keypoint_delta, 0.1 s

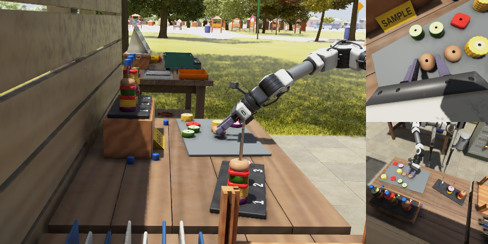R 141 362 1267, -69 71 13, 18 0 98, 41. Base. Camera 403, 1 26 97, 100 -3 0

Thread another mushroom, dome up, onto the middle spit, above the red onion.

R500471495501500505499500496 B500500500
